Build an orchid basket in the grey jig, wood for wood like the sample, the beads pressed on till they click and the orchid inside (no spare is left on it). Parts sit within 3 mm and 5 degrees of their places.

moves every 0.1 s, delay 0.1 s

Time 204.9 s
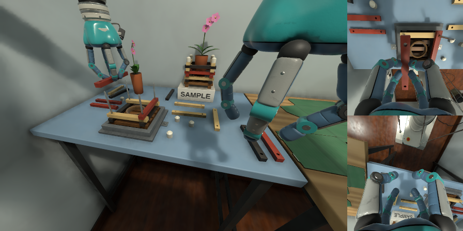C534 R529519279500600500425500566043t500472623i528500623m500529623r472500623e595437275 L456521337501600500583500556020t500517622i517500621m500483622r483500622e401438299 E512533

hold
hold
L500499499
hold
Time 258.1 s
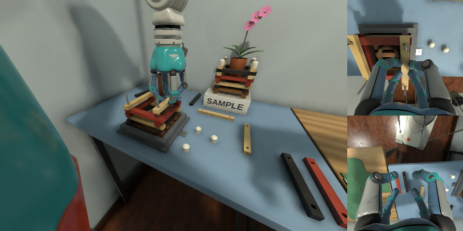C534 R553519257500600500472500596043t500472623i528500623m500529623r472500623e606437218 L498534324500600500595500533019t500516622i517500622m500483622r483500622e439443344 E545533

L500503500i481502490m501521487r518502490
Li481502490m501521487r518502490e501498500
Li481502490m501521487r518502490
Li481502490m501521487r518502490
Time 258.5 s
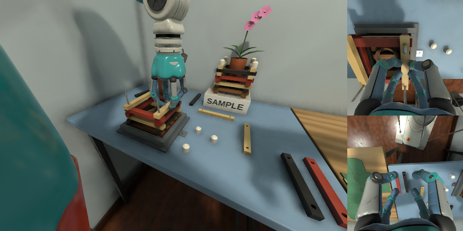C534 R553519257500600500472500596043t500472623i528500623m500529623r472500623e606437218 L498536324500600500595500533019t500516622i517500622m500483622r483500622e440444345 E545533

Lt500486493i482502491m501520488r518502491
L499499500t500493497i491501496m501510495r509501496
L499500500t500500499i500500501m500500501r500500501
L500501500t500501500i502500500m500498500r498500500
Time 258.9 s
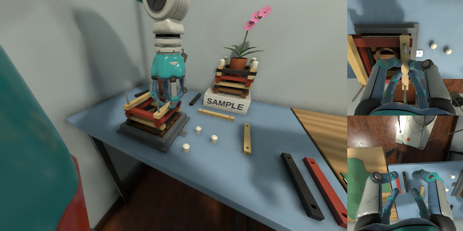C534 R553519257500600500472500596043t500472623i528500623m500529623r472500623e606437218 L498536324500600500595500533021t500516623i518500622m500483622r483500622e440443344 E545533

L500500500t500502500i503500500m500498500r497500500
Lt500503500i503500499m500497499r497500499
Lt500510500i509500500m500491500r491500500
Lt500511500i510500500m500490500r491500500
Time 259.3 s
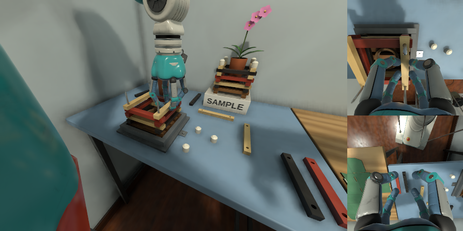C534 R553519257500600500472500596043t500472623i528500623m500529623r472500623e606437218 L498537324500600500595500533028t500520623i521500622m500479623r479500622e440444344 E545533

Lt500507500i506500500m500493500
L499495499t500506500i506500500m500494500r493500500
L499487499t500509500i509500500m500490500r490500500
L502481505i508500501
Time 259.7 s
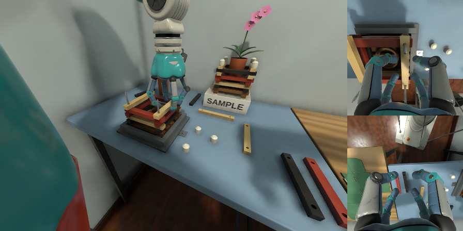C534 R553519257500600500472500596043t500472623i528500623m500529623r472500623e606437218 L498535324500600500595500533048t500531623i531500622m500469623r470500623e440443344 E545533

L507479514
L513486525500501500500
L518500537e510502502
L522510544i501500500e518508504
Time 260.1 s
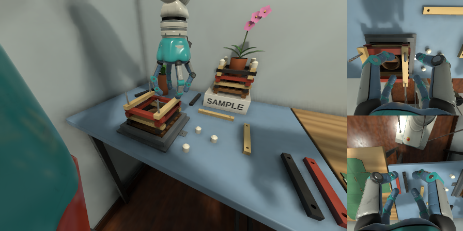C534 R553519257500600500472500596043t500472623i528500623m500529623r472500623e606437218 L502529333500600500595500532062t500538623i537500623m500462623r463500623e438441343 E545533

L523513545e520512505
L522513545e521515505
L522512544e523516504
L522513544500500499500e525518503
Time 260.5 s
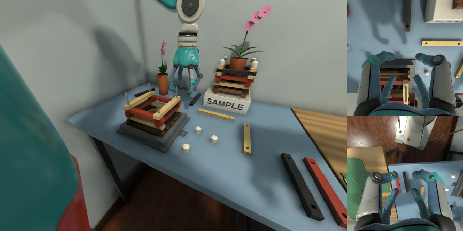C534 R553519257500600500472500596043t500472623i528500623m500529623r472500623e606437218 L512536353499600500595501532063t500538623i538500623m500462623r463500623e447446346 E545533

L522513544
L521513544
L519514541
L515515531
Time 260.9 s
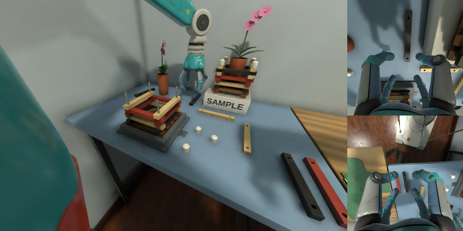C534 R553519257500600500472500596043t500472623i528500623m500529623r472500623e606437218 L521542372500600499595501532063t500538623i538500623m500462623r463500623e459455347 E545533

L509514518
L503510508
hold
L500499500
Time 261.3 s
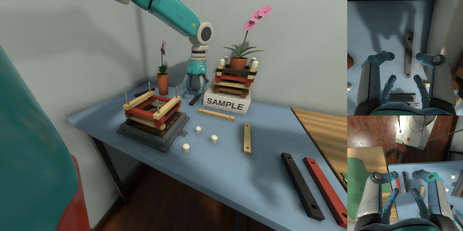C534 R553519257500600500472500596043t500472623i528500623m500529623r472500623e606437218 L524549380500600499595501532063t500538623i538500623m500462623r463500623e467464346 E545533

hold
hold
L500499500
L501501501500501500500
L502503501
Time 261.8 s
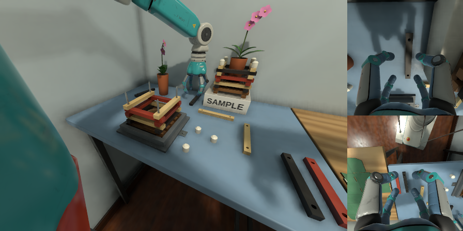C534 R553519257500600500472500596043t500472623i528500623m500529623r472500623e606437218 L525549380500600500595500532063t500538623i538500623m500462623r463500623e468464346 E545533

L501504500
L500504499
L500504500
L500504500
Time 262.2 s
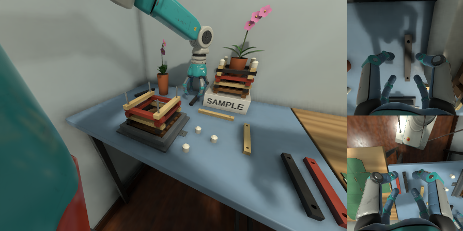C534 R553519257500600500472500596043t500472623i528500623m500529623r472500623e606437218 L525551380500600500595500531063t500538623i538500623m500462623r463500623e469466345 E545533

L499504500
L499504499
L500504499
L500504499
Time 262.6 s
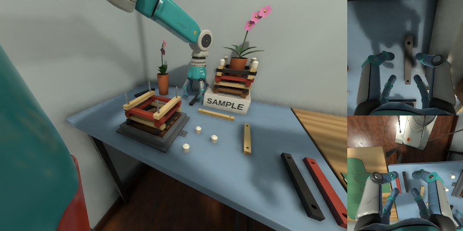C534 R553519257500600500472500596043t500472623i528500623m500529623r472500623e606437218 L525554380500600500595500531063t500538623i538500623m500462623r463500623e470468345 E545533

L500504500
L499504500
L499504499
hold
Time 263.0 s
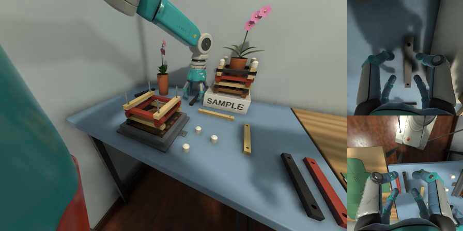C534 R553519257500600500472500596043t500472623i528500623m500529623r472500623e606437218 L525556380500600500595500531063t500538623i538500623m500462623r463500623e470470345 E545533

hold
Li499500500
L499499500t500491500i491500500m500509500r508500500
L499500500501500499500t500488500i488500500m500512500r511500500
Lt500488500i488500500m500512500r511500500
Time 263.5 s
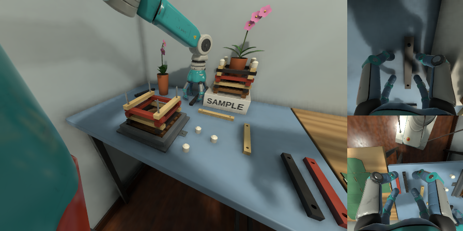C534 R553519257500600500472500596043t500472623i528500623m500529623r472500623e606437218 L525557380500600500595500531059t500536623i536500623m500463623r464500623e471470345 E545533

Lt500488500i487500500m500512500r511500500
Lt500489500i488500500m500512500r511500500
Lt500495500i494500499m500510500r510500500
Lt500496500i495500499m500505500r505500500
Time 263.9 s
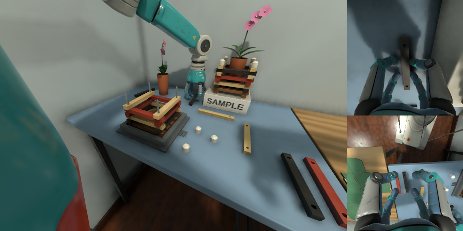C534 R553519257500600500472500596043t500472623i528500623m500529623r472500623e606437218 L525557380500600500595499531028t500520623i521500624m500478623r478500623e470470345 E545533

Lt500498499m500501499r501500499
Lt500492496i488500495m500509495r509500495
Lt500487493i480500490m500518490r517500491
Lt500484491i476500486m500522487r521500488
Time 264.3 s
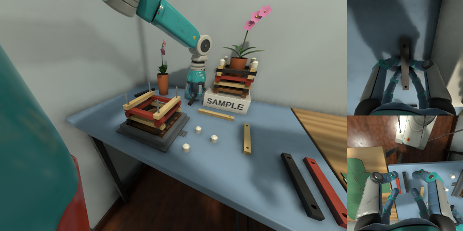C534 R553519257500600500472500596043t500472623i528500623m500529623r472500623e606437218 L525557380500600500595499531022t500517623i519500624m500482623r481500623e470470345 E545533

Lt500485492i477500487m500521489r520500490
Lm500520490
hold
L500498499
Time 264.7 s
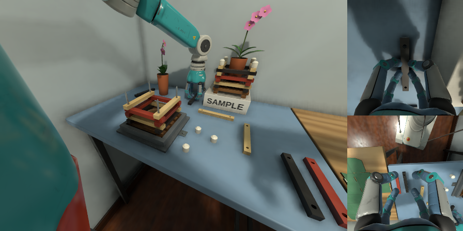C534 R553519257500600500472500596043t500472623i528500623m500529623r472500623e606437218 L525557380500600500595499531019t500516622i517500623m500484622r483500622e470470345 E545533

L500493499
L498487498500498500500
L492476491500490500500
L485468483500481500500
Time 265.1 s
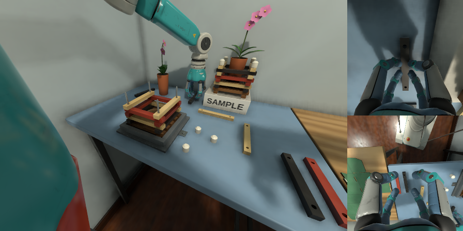C534 R553519257500600500472500596043t500472623i528500623m500529623r472500623e606437218 L525554380500600501595499532019t500516622i517500623m500484622r483500622e469468345 E545533

L478467476500472500500
L474472471499467500500
L474475471499465500500e473467498
L475477472499463500500e474471496
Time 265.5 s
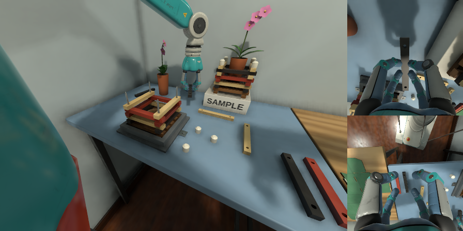C534 R553519257500600500472500596043t500472623i528500623m500529623r472500623e606437218 L517542371501600501575499566019t500516622i517500623m500484622r483500622e456454347 E545533

L476478472499463501500
L476479472499464501500
L475478472500464500500
L475477471500464500500
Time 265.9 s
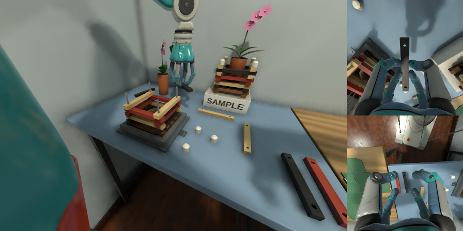C534 R553519257500600500472500596043t500472623i528500623m500529623r472500623e606437218 L507532358500600500530500596019t500516622i517500623m500484622r483500622e444442344 E545533

L474477470499466500500
L475479471499470500500i478501488m500520488r519501489
L480486477499478501500
L487493484499486501500
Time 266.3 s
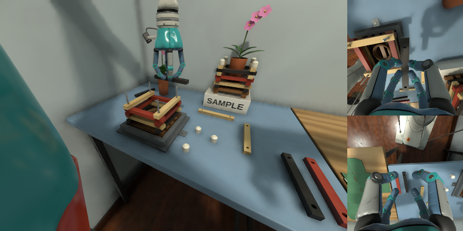C534 R553519257500600500472500596043t500472623i528500623m500529623r472500623e606437218 L496522345501600501480499598019t500516622i517500623m500484622r483500622e430436340 E545533

L493497492500494500500i479501488r519501489
Li479501488r519501489
Li478501488m501520489r519501489
Li478501488r519501489
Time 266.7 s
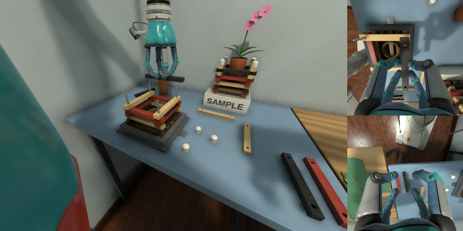C534 R553519257500600500472500596043t500472623i528500623m500529623r472500623e606437218 L492521341500600501467500595019t500516622i517500623m500484622r483500622e426435339 E545533

Li479501488r519501489
Li479502488r519502489
L499499500500500501500i479502488m501520489r519502489
L497500500500501501500i479502488m501520489r519502489
L495501500501502502500i479502488m501520489r519502489
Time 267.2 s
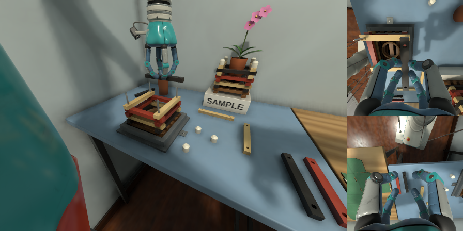C534 R553519257500600500472500596043t500472623i528500623m500529623r472500623e606437218 L492521341499600500468499595019t500516622i517500623m500484622r483500622e427435339 E545533

L496502500i479502488m501520489r519502489
L498503499i479502488m501520489r519502489e503498500
L499504499i479502488m501520489r519502489
L500504500i479502488m501520489r519502489
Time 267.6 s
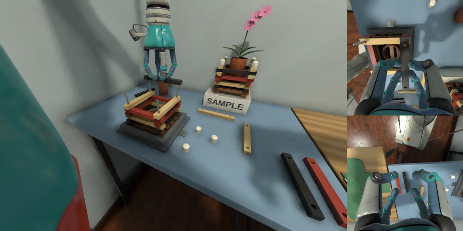C534 R553519257500600500472500596043t500472623i528500623m500529623r472500623e606437218 L491523341498600501469498595019t500516622i517500623m500484622r483500622e427435339 E545533

L499504500i479502488m501520489r519502489
L499504500i479502488m501520489r519502489
L500504499i479502488m501520489r519502489
L500504499i479502488m501520489r519502489
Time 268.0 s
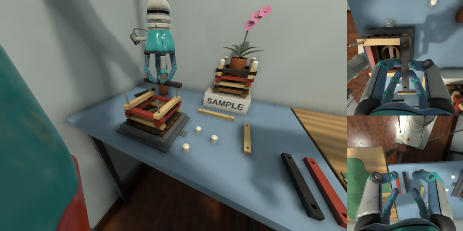C534 R553519257500600500472500596043t500472623i528500623m500529623r472500623e606437218 L491525341498600501469498595019t500516622i517500623m500484622r483500622e428436339 E545533

L499503500i479502488m501520489r519502489
Li479502488m501520489r519502489
Li479502488m501520489r519502489
Li479502488m501520489r519502489
Li479502488m501520489r519502489
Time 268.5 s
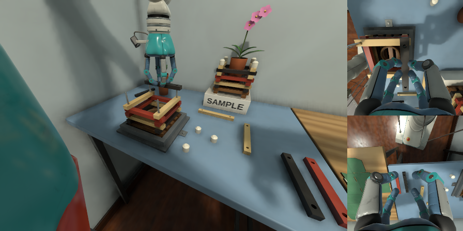C534 R553519257500600500472500596043t500472623i528500623m500529623r472500623e606437218 L491526342498600501469498595019t500516622i517500623m500484622r483500622e429436340 E545533

L500499499i479503488m501520489r519503489
L500500499i479503488m501520489r519503489
L500506499i479503488m501520489r519503489
L499514500i479503488m501520489r519503489
L499515500i479503488m501520488r519503489
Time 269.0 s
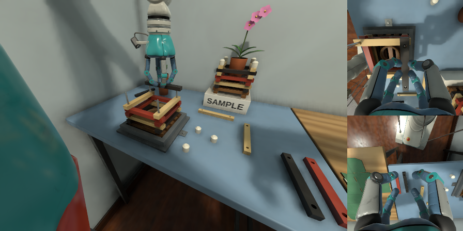C534 R553519257500600500472500596043t500472623i528500623m500529623r472500623e606437218 L491528341498600501469498595019t500516622i517500623m500484622r483500622e429437340 E545533

L499509500i479503488m501520488r519503489
L500504499i479503488m501520489r519503489
Li479503488m501520489r519503489
Li479503488m501520489r519503489
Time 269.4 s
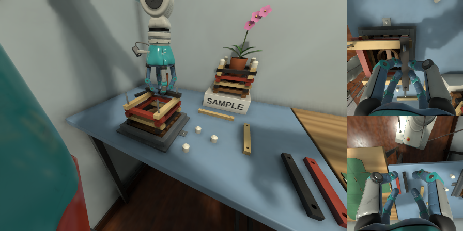C534 R553519257500600500472500596043t500472623i528500623m500529623r472500623e606437218 L491533341498600501469498595019t500516622i517500623m500484622r483500622e431439341 E545533

Li479503488m501520488r519503489
Li479503488m501520488r519503489
L499499500t500492496i489502495m501511495r510502495
L499500500t500499500i499500500m500501500r501500500
Lt500502500i501500500m500499500r499500500
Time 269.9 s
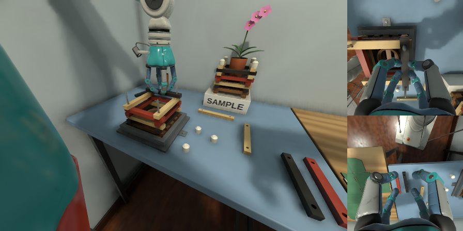C534 R553519257500600500472500596043t500472623i528500623m500529623r472500623e606437218 L491533341498600501469498595020t500516622i517500623m500483622r483500622e431439341 E545533

Lt500503500i502500500m500498500r498500500
Lt500503499i503500499m500497499r497500499
L500499499t500508500i508500500m500492500r492500500
Lt500509500i511500499m500489500r489500500
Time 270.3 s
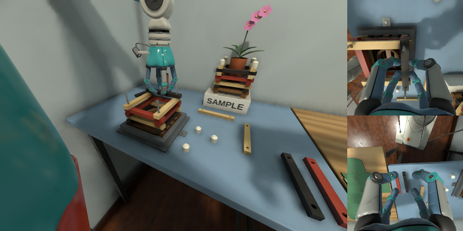C534 R553519257500600500472500596043t500472623i528500623m500529623r472500623e606437218 L491533341498600501469498595027t500521622i521500623m500480622r479500622e431439341 E545533

Lt500506501i508500500m500492501r493500501
L499496500i503500500
L499490500t500501500m500499500
L503482496500502500500
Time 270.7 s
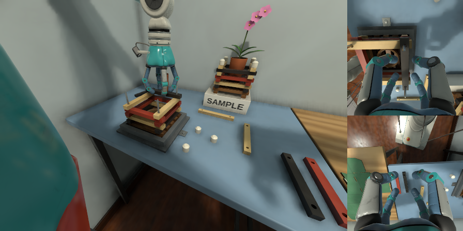C534 R553519257500600500472500596043t500472623i528500623m500529623r472500623e606437218 L491532341498600501469498595044t500528623i529500623m500471623r471500623e431439341 E545533

L513473490500508500500
L523469484500515500500e515485497
L532472478500520499500e526484498
L537476474499523499500e534487498
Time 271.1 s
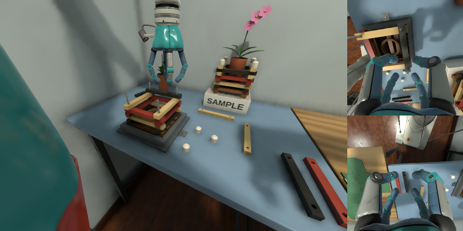C534 R553519257500600500472500596043t500472623i528500623m500529623r472500623e606437218 L499521337499600501485498599044t500529623i529500623m500471623r471500623e433435340 E545533

L538480474499525500500
L539482473500527500500
L540485472500527500500
L540487472499527500500
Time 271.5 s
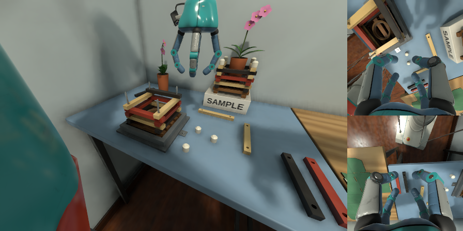C534 R553519257500600500472500596043t500472623i528500623m500529623r472500623e606437218 L516513325499600501524499597044t500529623i529500623m500471623r471500623e449430339 E545533

L541489472499526499500
L540491472500524499500e541498489
L538493474500521500500e540500487
L534495477500517500500e535503488
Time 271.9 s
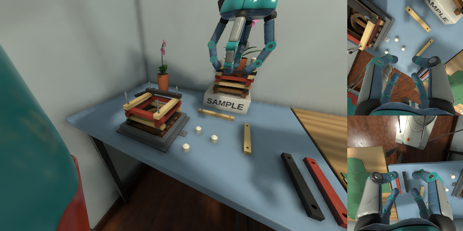C534 R553519257500600500472500596043t500472623i528500623m500529623r472500623e606437218 L535509313500600501559500581044t500529623i529500623m500471623r471500623e468429336 E545533

L523499484499510499500e524504491
L513500490500505499500e515503494
L505499495e506502498
L501499498500501500500e501501500
